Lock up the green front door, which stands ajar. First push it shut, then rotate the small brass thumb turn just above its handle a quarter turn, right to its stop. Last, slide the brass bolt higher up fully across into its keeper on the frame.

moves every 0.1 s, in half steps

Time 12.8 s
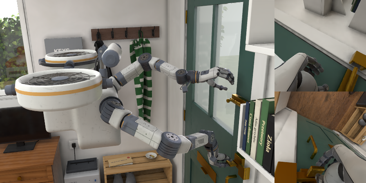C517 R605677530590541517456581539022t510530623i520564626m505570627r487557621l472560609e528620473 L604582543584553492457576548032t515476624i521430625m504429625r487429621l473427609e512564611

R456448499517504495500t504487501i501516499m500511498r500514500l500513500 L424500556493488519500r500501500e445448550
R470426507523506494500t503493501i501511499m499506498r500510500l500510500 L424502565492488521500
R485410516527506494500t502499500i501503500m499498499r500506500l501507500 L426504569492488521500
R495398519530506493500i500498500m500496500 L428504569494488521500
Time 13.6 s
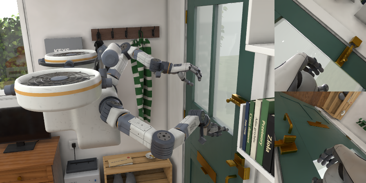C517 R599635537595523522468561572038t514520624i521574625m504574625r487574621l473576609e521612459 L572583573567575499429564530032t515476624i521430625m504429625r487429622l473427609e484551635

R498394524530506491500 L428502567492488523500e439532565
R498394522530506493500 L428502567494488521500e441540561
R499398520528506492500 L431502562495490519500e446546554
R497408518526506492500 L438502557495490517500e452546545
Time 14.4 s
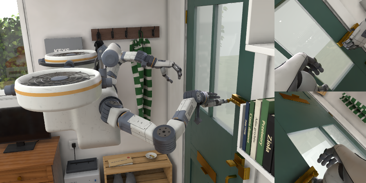C517 R598603543597508521477539589038t514520624i521573625m504573625r487574621l473576609e523608460 L551584593550586500415549517032t515476624i521430625m504429625r487429622l473427609e465564653

L500500500
hold
hold
hold
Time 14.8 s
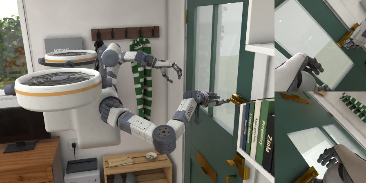C517 R598603543597508521477539589038t514520624i521573625m504573625r487574621l473576609e523608460 L551584593550587501415549517032t515476624i521430625m504429625r487429622l473427609e465564653

R500500500
R496498499
hold
hold
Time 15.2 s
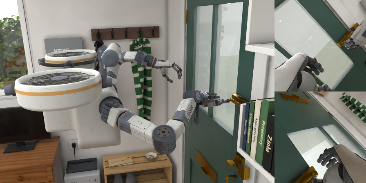C517 R598603543597508521477539589038t514520624i521573625m504573625r487574621l473576609e523608460 L551584593550587501415549517032t515476624i521430625m504429625r487429622l473427609e465564653

hold
R510500502506502499500e500500500
R520500503515504496500e501508504
R529498507523504494500e503518509 L500500500
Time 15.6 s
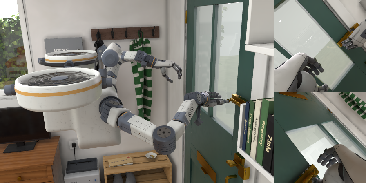C517 R601603543598505520480533592038t514520624i521573625m504573625r487574621l473576609e523608460 L551584593550587501415549517032t515476624i521430625m504429625r487429622l473427609e465564653

R536500506525504494500
R533500495519504495500
R525500484
R515500468502500498500
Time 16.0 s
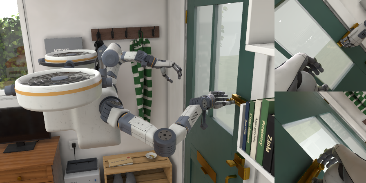C517 R607603541598500518482523596038t514520624i521573625m504574625r487574621l473576609e523611462 L551584593550587501415549517032t515476624i521430625m504429625r487429622l473427609e465564653

R509498457
R508500453
R509500457
R508500463m500496499
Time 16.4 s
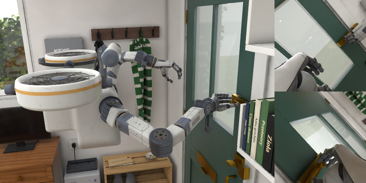C517 R609603532598500518483522596040t514520624i521574625m504576626r487574621l473576609e520609457 L551584593550587500415549517032t515476624i521430625m504429625r487429622l473427609e465564653

R505500472m500495499
R503500480
R502500486m500495499
Rm500495499
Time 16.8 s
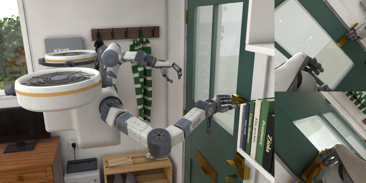C517 R610603529598500518483523596039t514520624i521574625m504576626r487574621l473576609e518609455 L551584593550587500415549517032t515476624i521430625m504429625r487429622l473427609e465564653

Rm500494499
hold
R499500496m500493498
Rt501493500i500506500m501500498r500507500l500506500
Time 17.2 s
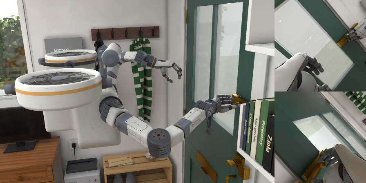C517 R610603529598500518483523596040t515520624i521574625m503576626r487574621l473576609e518609455 L551584593550587500415549517032t515476624i521430625m504429625r487429622l473427609e465564653

R497500504t501484500i500516500m501507499r500515501l500515499e500492498
R494500513m501510499r500514500
R485500518t500491500m500512500
R475500514i500502500m500507500r500503500
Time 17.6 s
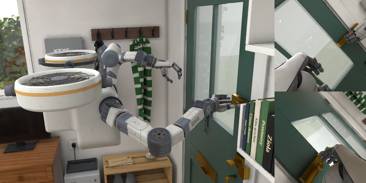C517 R607603531598500518483523596069t515505624i521589625m504588625r487589621l473591608e518608455 L551584593550587501415549517032t515476624i521430625m504429625r487429622l473427609e465564653

R457502503
R440500494
R425500486
R417500484
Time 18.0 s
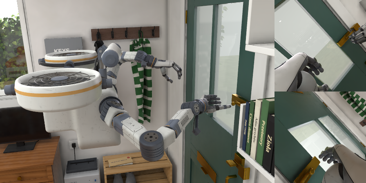C517 R593603529598500518482523596070t515504624i521589625m504589625r487590622l473591608e511607449 L551584593550587500415549517032t515476624i521430625m504429625r487429622l473427609e465564653

R419500485
R431500487
R453500490
R472500495
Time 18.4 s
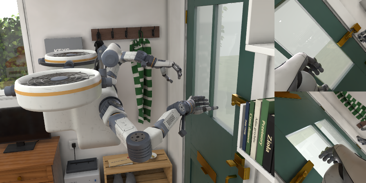C517 R580603527598500518482523596070t515504624i521589625m504589625r487590622l473591608e500604442 L551584593550587500415549517032t515476624i521430625m504429625r487429622l473427609e465564653

R488500498
R496500499
hold
hold
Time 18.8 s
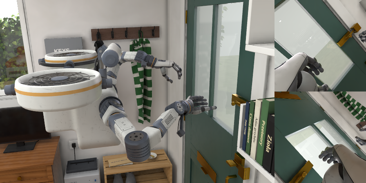C517 R579603527598500518482523596070t515504624i521589625m504589625r487590622l473591608e499604441 L551584593550587501415549517032t515476624i521430625m504429625r487429622l473427609e465564653

hold
hold
hold
hold
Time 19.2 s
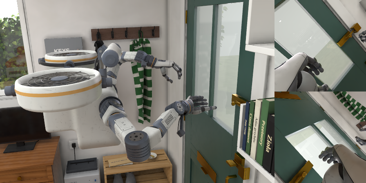C517 R579603527598500518482523596070t515504624i521589625m504589625r487590622l473591608e499604441 L551584593550587501415549517032t515476624i521430625m504429625r487429622l473427609e465564653

hold
hold
hold
hold
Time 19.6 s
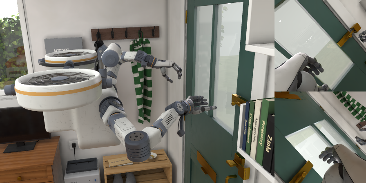C517 R579603527598500518482523596070t515504624i521589625m504589625r487590622l473591608e499604441 L551584593550587501415549517032t515476624i521430625m504429625r487429622l473427609e465564653

hold
hold
hold
hold
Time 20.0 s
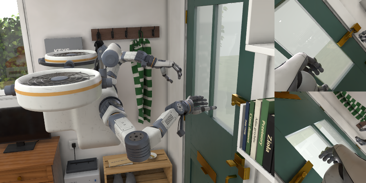C517 R579603527598500518482523596070t515504624i521589625m504589625r487590622l473591608e499604442 L551584593550587501415549517032t515476624i521430625m504429625r487429622l473427609e465564653

done
